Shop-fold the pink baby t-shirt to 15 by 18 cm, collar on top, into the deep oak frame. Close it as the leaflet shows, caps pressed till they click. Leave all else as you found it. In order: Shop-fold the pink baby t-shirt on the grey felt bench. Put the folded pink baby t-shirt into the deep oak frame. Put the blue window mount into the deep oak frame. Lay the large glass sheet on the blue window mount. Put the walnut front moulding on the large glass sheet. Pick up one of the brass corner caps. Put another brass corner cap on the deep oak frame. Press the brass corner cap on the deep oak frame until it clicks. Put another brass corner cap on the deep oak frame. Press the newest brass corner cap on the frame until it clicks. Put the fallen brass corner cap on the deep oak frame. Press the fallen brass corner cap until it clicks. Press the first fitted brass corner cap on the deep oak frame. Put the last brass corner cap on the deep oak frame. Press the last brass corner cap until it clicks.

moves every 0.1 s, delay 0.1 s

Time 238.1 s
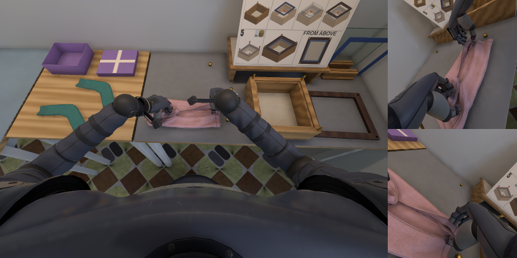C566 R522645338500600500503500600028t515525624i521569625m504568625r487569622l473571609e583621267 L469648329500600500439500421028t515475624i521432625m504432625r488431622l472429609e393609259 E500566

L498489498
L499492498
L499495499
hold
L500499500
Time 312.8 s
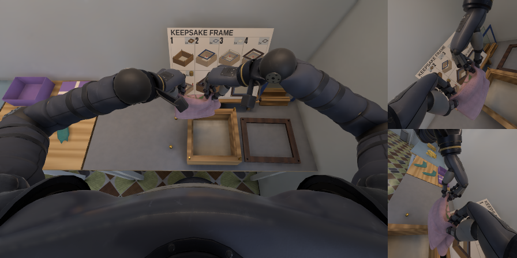C566 R516610327487599507413486547002t516542625i522559627m504560626r487551621l473552609e614587283 L488609327507599513453514413003t515462624i521443627m504443626r487451622l473450609e396590290 E500566

hold
hold
hold
hold
hold
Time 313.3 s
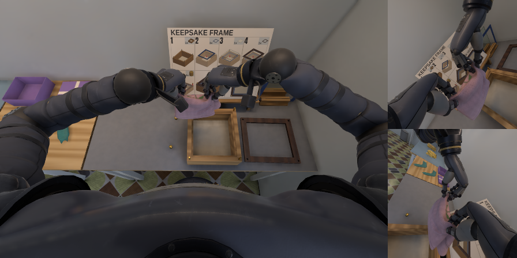C566 R516610327487599507413486547002t516542625i522559627m504560626r487551621l473552609e614587283 L488609327507599513453514413003t515462624i521443627m504443626r487451622l473450609e396590290 E500566

R505500501500501500500 L504501501500501500500
R509501502500502500500 L509501502499502500500
R513502503 L513502502
R516502503 L515502503
R518502504 L517502504
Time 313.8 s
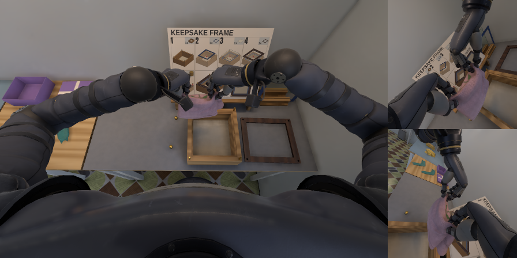C566 R520610328487599507414486549002t516542625i522559627m504560626r487551621l473552609e617586281 L492610328507599512451514414003t515462624i521443627m504443626r487451622l473450609e400591292 E500566

R518503504 L518502503
R519503504 L518503503
R520502504500499499500 L519503504501499500500
R520502505 L520503504
R519504504 L519504504
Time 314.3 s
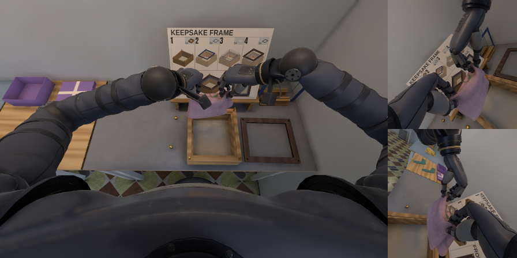C566 R530611330488599507413486548002t516542625i522559627m504560626r487551621l473552609e623582275 L502612330507599512452514413003t515462624i521443627m504443626r487451622l473450609e410594297 E500566

R514510503 L513509503
R507515502 L506515502
R503518501 L502518501
R503517501 L502516501e499504496
R503514501 L502514500
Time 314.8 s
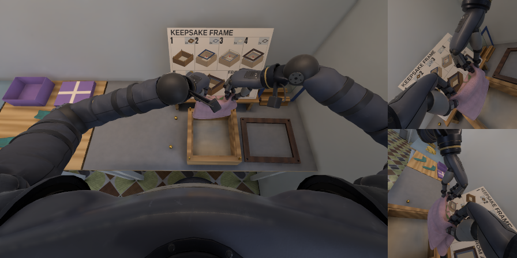C566 R536618332488599507413486548002t516542625i522559627m504560626r487551621l473552609e625581270 L508618332507599512452514413003t515462624i521443627m504443626r487451622l473450609e415597297 E500566

R503511501 L502512500
R502506500 L501507500
hold
R500500500
hold
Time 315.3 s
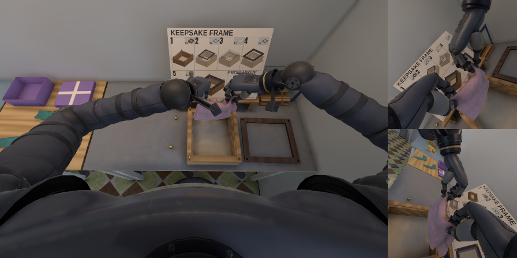C566 R537622332488599507413486548002t516542625i522559627m504560626r487551621l473552609e625582269 L509622332507599512452514413003t515462624i521443627m504443626r487451622l473450609e415598296 E500566

hold
hold
hold
hold
hold
hold
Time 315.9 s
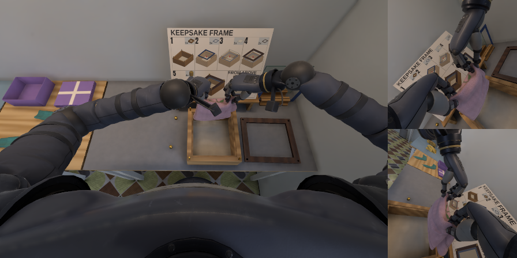C566 R537622332488599507413486548002t516542625i522559627m504560626r487551621l473552609e625582269 L509622332507599512452514413003t515462624i521443627m504443626r487451622l473450609e415598296 E500566

hold
R501504500 L500504500
R501509500 L501509500
R501513500 L501513501
R502514501 L501515501
R502516502 L501516501
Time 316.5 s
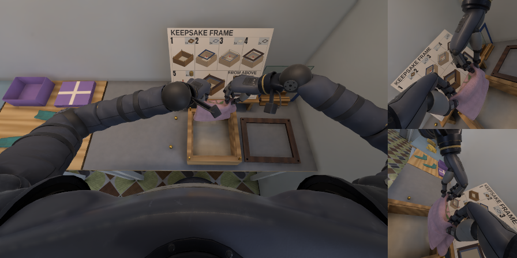C566 R537626332488599507413486548002t516542625i522559627m504560626r487551621l473552609e625583268 L509626332507599512452514413003t515462624i521443627m504443626r487451622l473450609e415600295 E500566

R502517501 L501517501
R502517501 L501517501
R501517502 L501517501
R500517502 L500516502
R500515502 L500516502
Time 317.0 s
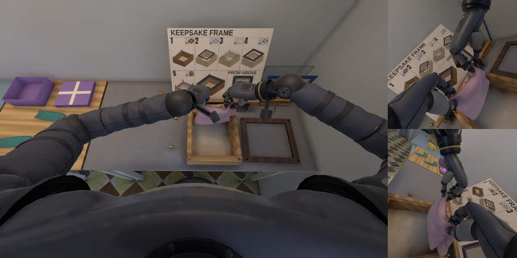C566 R538635333488599507413486548002t516542625i522559627m504560626r487551621l473552609e624586267 L510635333507599512452514413003t515462624i521443627m504443626r487451622l473450609e415603292 E500566

R501513501 L500513501e499501498
R501511501 L500510501
R500506500 L499506501
hold
hold
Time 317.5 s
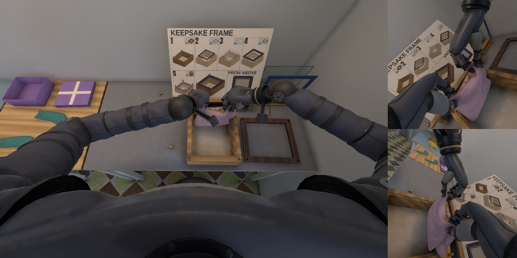C566 R538641334488599507413486548002t516542625i522559627m504560626r487551621l473552609e623588267 L510641334507599512452514413003t515462624i521443627m504443626r487451622l473450609e415604291 E500566

hold
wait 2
R500498500 L499498499
R498495499 L498495498
R497493498 L497493498
R497493498 L496493498
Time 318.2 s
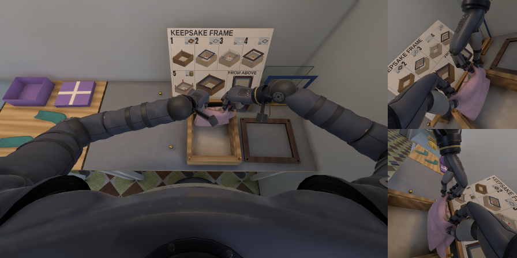C566 R537640333488599507413486548002t516542625i522559627m504560626r487551621l473552609e623588267 L509640333507599512452514413003t515462624i521443627m504443626r487451622l473450609e415604290 E500566

R496493498 L495493498
R496492498 L495492498
R495491497 L495491498
R495492497 L495491497
R493495497 L493494496
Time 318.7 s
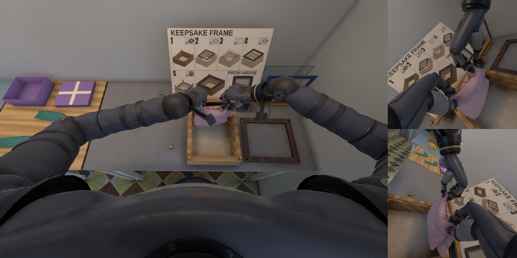C567 R535636332488599507413486548002t516542625i522559627m504560626r487551621l473552609e623588267 L507636332507599513452514413003t515462624i521443627m504443626r487451622l473450609e413603291 E500566

R492498496 L491499496
R494503496 L493504497
R497508498 L496507498
R499510499 L499509499
R500510500 L500510500
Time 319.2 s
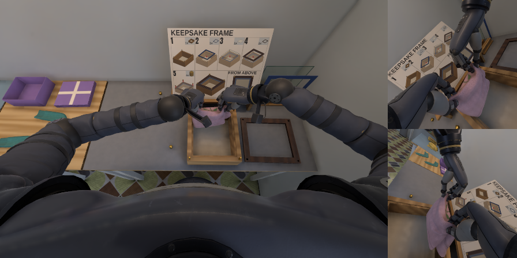C566 R532637331488599507413486548002t516542625i522559627m504560626r487551621l473552609e622589268 L504637331507599512452514413003t515462624i521443627m504443626r487451622l473450609e410603289 E500566

R501509500 L500509500
R501507500 L499508500
R500506500 L499507500
R500506500 L500506500
hold
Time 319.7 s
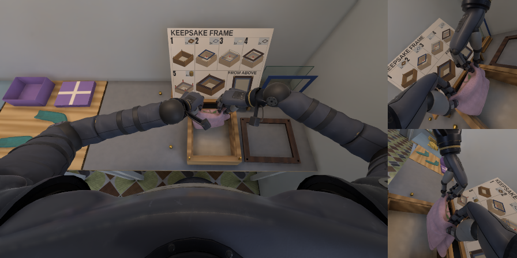C566 R532641331488599507413486548002t516542625i522559627m504560626r487551621l473552609e621591268 L504641331507599512452514413003t515462624i521443627m504443626r487451622l473450609e409604287 E500566

hold
hold
L499500499
hold
hold
hold
